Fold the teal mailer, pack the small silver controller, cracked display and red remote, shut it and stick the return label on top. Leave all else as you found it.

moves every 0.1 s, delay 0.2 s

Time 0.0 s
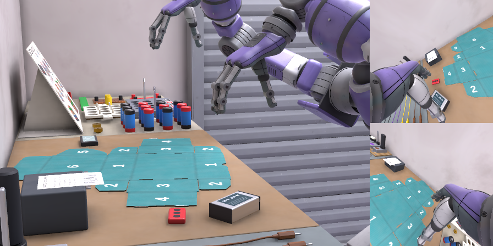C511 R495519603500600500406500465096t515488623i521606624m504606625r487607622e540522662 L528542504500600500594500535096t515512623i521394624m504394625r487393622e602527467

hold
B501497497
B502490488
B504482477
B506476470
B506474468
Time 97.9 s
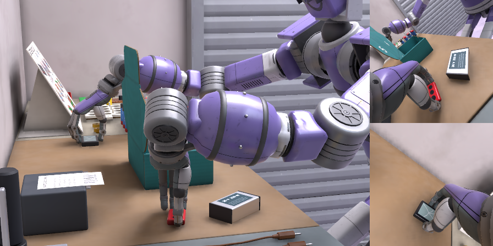C511 R430587626500600500403500477046t516516624i521577626m504577625r487575622e522554658 L496587482500600500499500400052t515489625i521422625m504421626r487424622e562549470

Rt500514498i500492499m500495500r500498499 Lt501486498i499508499
Ri500491499r500497499 Lt500485498i500510499m500507499r500502500
Li500511499r500503500
Rr501498500
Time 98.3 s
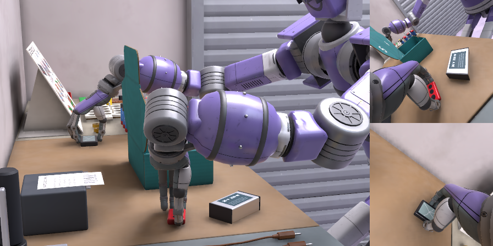C511 R430587626500600500403500477043t516518624i521577625m504576625r487576622e522554658 L496587481500600500499500400051t515487624i521422625m504421625r487426622e562549470

Rt499514498
R500493500 L500493500
R500481500 L500480501e499489497
R502461498 L500462504e497483497
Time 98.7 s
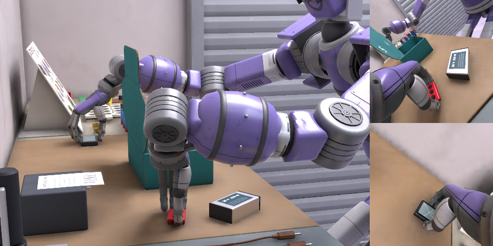C511 R430586626500600500403500477043t515518624i521576625m504576625r488576622e522554658 L496586482500600500499500400050t515487624i521423625m504422625r487428622e562549470

R505441494 L499443509e493473498
R511441491500498500500 L498441510500495500500e496470496
R519461491500493500500 L496456506500486500500e502479494
R532480494500482500500 L494475501501476500500e510491490
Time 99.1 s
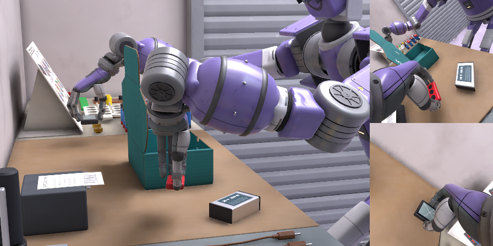C511 R433564623500600500403500476043t515518624i521576625m504576625r488576622e519546658 L495564485500600499502499400050t515487624i521423625m504422625r487428622e560538469

R548489496500468499500 L492485499500467500500e518500487
R561493499500458499500 L500492509500468500500e525508485
R567494501500451499500 L516498528501477500500e530513484
R563496502500453499500 L528502546501485500500e530514486
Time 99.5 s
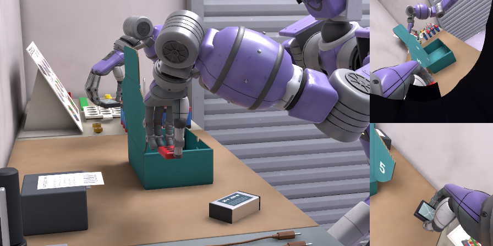C511 R453558622500600501423500437043t515518624i521576625m504576625r488576622e526546670 L494556486500600499544499410050t515487624i521423625m504422625r487428622e568537464

R554497502499460499500 L534503561500490500500
R537498501499472499500 L528503568
R517500501499487499500 L514504567501501500500
L502505569501506499500
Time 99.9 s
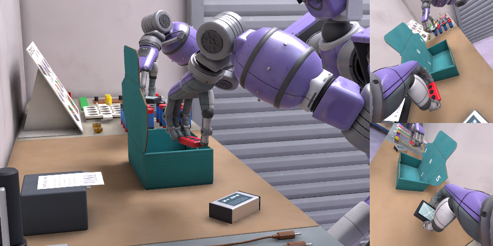C511 R476556623499600500470500405043t515518624i521576625m504576625r488576622e533547678 L506557511500600499558499418050t515487624i521423625m504422625r487428622e576542460

R500501500 L495504572501510499500
R500500500500500499500 L492505566501513500500e458503532
L491507558501516500500
L490519541500516500500
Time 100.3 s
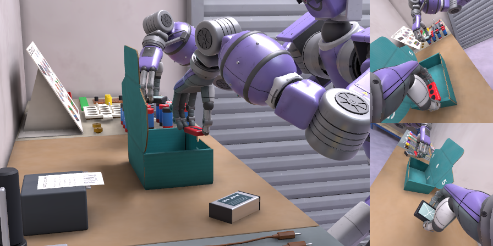C511 R477556623500600500473500404043t515518624i521576625m504576625r488576622e534547678 L505559538501600500548499412050t515487624i521423625m504422625r487428622e563544468

L489540526500515500500
L492550511501511501500
L497548503
L500537500
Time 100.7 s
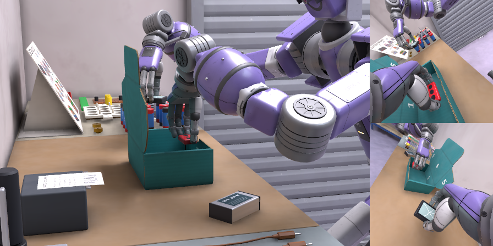C511 R477556623500600500473500404043t515518624i521576625m504576625r488576622e533547678 L500574554501600500526500403050t515487624i521423625m504422625r487428622e552552481

R500500500 L500524499500500500500
L500513499
hold
hold
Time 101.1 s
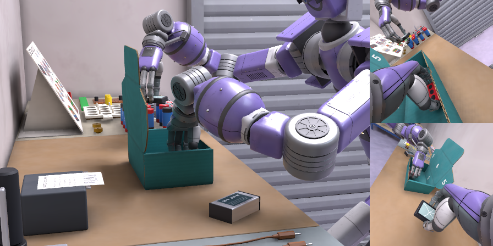C511 R477556623500600500473500404043t515518624i521576625m504576625r488576622e533547678 L500586554500600500525500403050t515487624i521423625m504422625r487428622e555558481

hold
Lt500489499i500507499m500504499
Lt500496500i500502500m500501500
Lt500501500i500499500m500499500r500499500
Lt500501500i500499500m500499500r500498500
Lt500502500i500498500m500498500r500497500
Lt500502500i500498500m500497500r500497500
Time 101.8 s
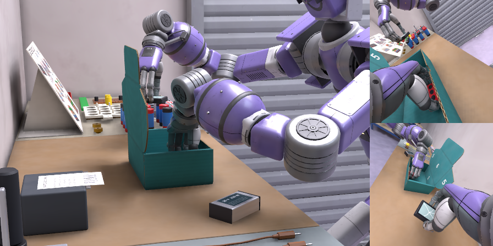C511 R477556623500600500473500404043t515518624i521576625m504576625r488576622e533547678 L500586554500600500525500403054t515489624i521421625m504420625r487428622e555558481

Lt500504500i500496500m500496500r500496500
Rt501514497m500495498r499498499 Lt500502500i500496500r500494500
Lt501500500m500498500r500491500
Li500498500
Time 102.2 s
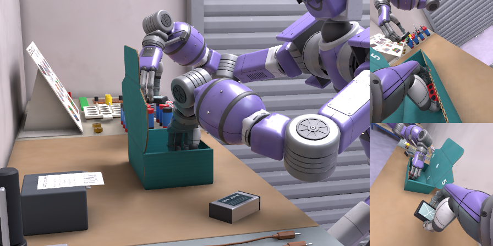C511 R477556623500600500473500404043t515518624i521576625m504576625r488576622e533547678 L500586554500600500525500403060t514492624i521418625m504417625r487423622e555558481

L500499500
L500491500t500499500
L500479499
L500462499
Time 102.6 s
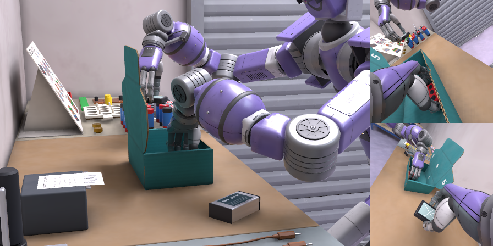C511 R477556623500600500473500404043t515518624i521576625m504576625r487575621e533547678 L500584554500600500525500403061t515491624i521416625m504416625r487416622e555557481

L502449497500499500500e490472497
R501500498 L510450485500489500500
R503500492t499514498i501493499r500499500 L518459468500480500500
R511501469500503500500 L519474451500480500500
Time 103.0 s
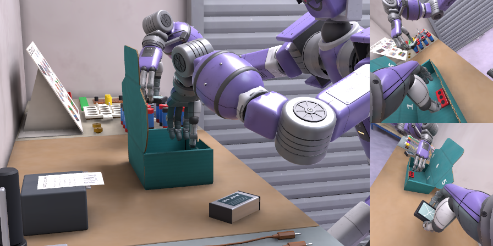C511 R477556623500600500473500404043t515518624i521576625m504576625r487575621e533547678 L502565551500600500532500405060t515491624i521416625m504416625r487416622e553547478

R519503445500506500500 L516488439500485499500
R521504433500508500500 L512496430500488499500
R520503432500511500500 L508497425500490500500
R517502429500514500500 L506497427500492500500e545489477
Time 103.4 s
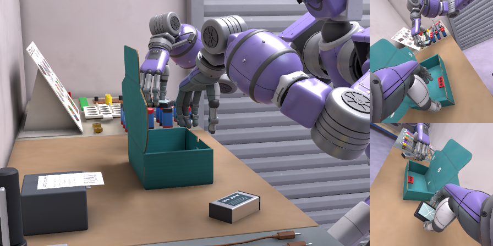C511 R482557606500600500467500406043t515517624i522576625m504576625r487576621e531549675 L509557530500600500552500415060t515491624i521416625m504416625r487416622e565544466

R514502428500516500500 L504498436500494499500e536489484
R511503426499520500500 L503499450499496499500
R508503428499523500500 L502500467499497500500
R505503436500524500500 L501500484
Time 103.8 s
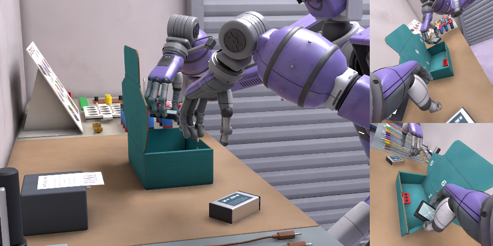C511 R490559570500600501443501418043t514518624i522576625m504576625r487576621e517552650 L512556498500600501562500422060t515491624i521416625m504416625r487416622e587539455

R503504443500527500500 L500500495
R500509458499530501500
R498516471499532501500e497492463
R497527484500527500500e500498479
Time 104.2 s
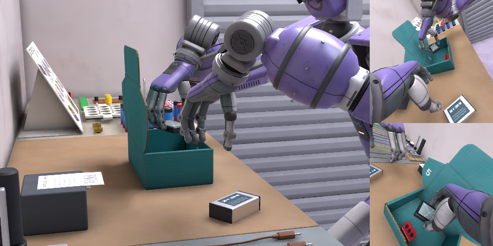C511 R492561546500600500415500447043t514518624i522576625m504576625r487576621e512551624 L512556493500600500564500423060t515491624i521416625m504416625r487416622e589539455

R497538493500519500500e505513489
R499544498500510500500e507522500
R499542500e507520506
R500531500
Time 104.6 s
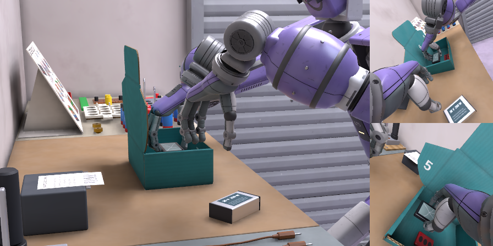C511 R491574541500600500403500474043t514518624i522576625m504576625r487576621e512552618 L512556493500600500564500423060t515491624i521416625m504416625r487416622e589539455

R500517500
R500509500
hold
Rt501515497i499493499r501498500
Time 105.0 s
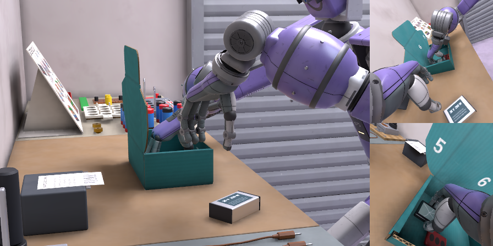C511 R491586541500600500403500475043t514518624i522576625m504576625r487576621e515559620 L512556493500600500563500423060t515491624i521416625m504416625r487416622e589539455

hold
Rt501511498i500495499m500497499r500499500 L501502499t500502500i500497500m500497500r500497500
Rt500504500i500498500m500499500 L508512496500497500500t500505500i500495500m500495500r500494500
R500498500t500499500i501500500m500501500r499501500 L516523492500493500500m500495500
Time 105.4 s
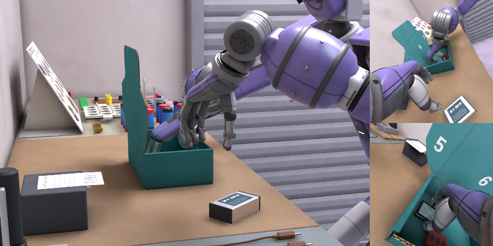C511 R491586541500600500403500475044t515518624i521576625m504576625r488576622e515559620 L512557493500600500563500423061t515491624i521415625m504416625r487415622e589539455

R501490500t499498500i500501500m500501500r500502500 L521529489500491500500
R500478500t500498500i500502500m500502500r500503500 L522531489500491500500
R500460500t500498500i500503500m500503500r500503500 L516523493500494500500
R500448501500498500500t500497500i500503500r500504500e488464495 L509512496500497500500
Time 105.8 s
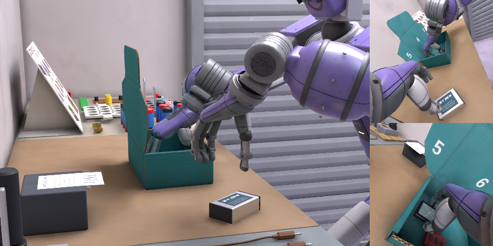C511 R491583541500600500403500475047t515515624i522577625m504577625r487577622e515559620 L519567490500600500571500430070t515495624i521411625m504411625r487410622e601538453

R500455506500489500500e488464512 L504505498
R501467513500477500500e493478526
R502480521500467499500e499493540
R501487529500464499500
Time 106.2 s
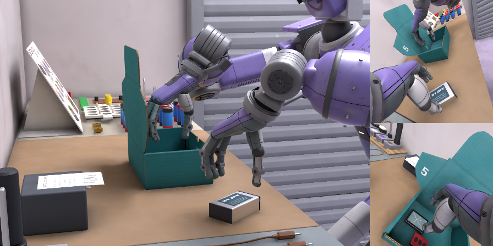C511 R491564543500600500407500463052t515513624i522580625m504580625r487581622e510546620 L523572488500600500574500433070t515496624i521411625m504411625r487410622e609535452

R498492539500468500500m500501500
R495496548499475500500e514508551
R492497561500478499500e520508556
R489498571500480499500
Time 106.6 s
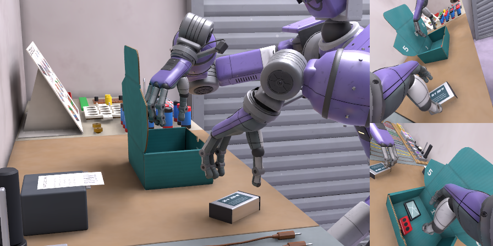C511 R491558560499600500439500421053t514512624i522580625m504581625r487581622e513546645 L523572488500600500574500433070t515496624i521411625m504411625r487410622e609535452

R487498578500481499500
R486499579500483500500 L500500500
R486499576501485500500
R487499568501487499500
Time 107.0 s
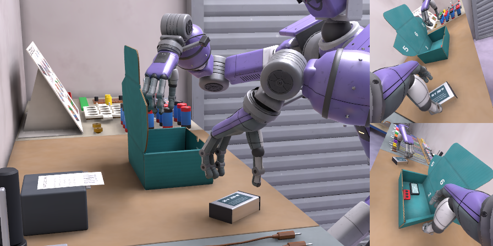C511 R485557593499600499464499407053t515512624i522580625m504581625r487581622e526546670 L523572488500600500574500433070t515496624i521411625m504411625r487410622e609535452

R489499557501489499500
R492500542501492500500
R496501523501496500500
R499501507
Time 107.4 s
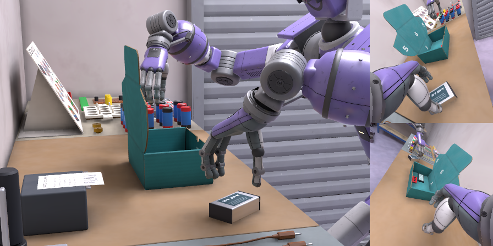C511 R481556616500600499479499402053t515512624i522580625m504581625r487581622e533544679 L523572488500600500574500433070t515496624i521411625m504411625r487410622e609535452

hold
hold
L500512500
L500524501
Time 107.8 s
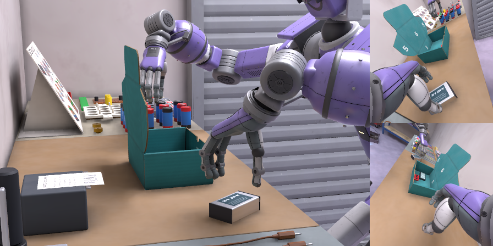C511 R480556620500600500481500402053t515512624i522580625m504581625r487581622e534543680 L523572488500600500574500433070t515496624i521411625m504411625r487410622e609535452

L500526500
L500523500
L500518500
L500513500
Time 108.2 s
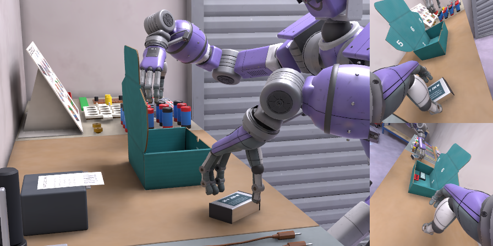C511 R480556620500600500481500402053t515512624i522580625m504581625r487581622e534543680 L523582488500600500574500433070t515496624i521411625m504411625r487410622e610537452

L501507500
hold
hold
hold
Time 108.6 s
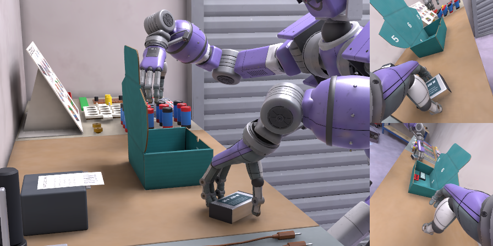C511 R480556620500600500481500402053t515512624i522580625m504581625r487581622e534543680 L523586488500600500574500433070t515496624i521411625m504411625r487410622e610537452

Lt500494500i500505500m500506500r500506500
Lt500488500i500511500m500511500r500511500
Lt500488500i500512500m500512500r500512500
Lt500489500i500512500m500512500r500512500
Lt500501500i500500499m500500499r500505500
Lt500495499i500500499m500499499r500501500
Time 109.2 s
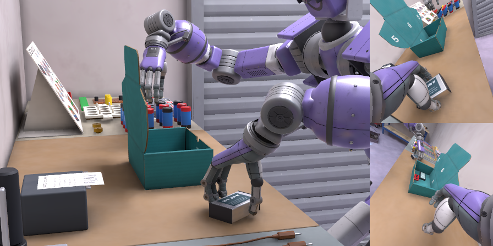C511 R480556620500600500481500402053t515512624i522580625m504581625r487581622e534543680 L523586488500600500574500433051t515486624i521420626m504420626r487419622e610537452

Lt500488498i500502499m500499499r501501500
Lt500487499i500506500m500502500r501503499
Lt500486498i500509499m500506499r501503499
Li499510499
